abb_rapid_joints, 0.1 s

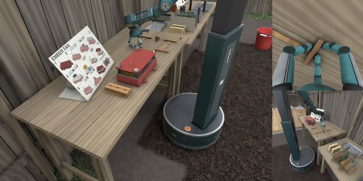R joints -40 33 42 -39 -93 -64, 455 217 836, 2 -5 -100, -31 95 -5, 40, tips 0 -29 152, 24 14 152, -25 14 152. Torso joints 797. Base. Camera -592 1151 1543, 59 -50 -64, -68 -73 -6
MoveAbsJ [-40.2,33.0,41.9,-39.2,-93.4,-63.6], vmax, fine, tool0;
g_MoveTo 40.1;
Set_thumb [0.0,-28.6,152.1];
Set_index [24.2,14.0,152.4];
Set_middle [-24.7,14.3,152.2];
Set_torso [797.4];
Set_base [0.0,0.0,0.0];

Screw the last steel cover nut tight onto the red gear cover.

MoveAbsJ [-40.3,33.2,41.2,-39.2,-93.1,-63.2], vmax, fine, tool0;
g_MoveTo 39.3;
Set_thumb [0.0,-27.6,152.1];
Set_index [23.2,13.7,152.5];
Set_middle [-23.6,13.9,152.3];
Set_base [0.2,0.0,0.0];
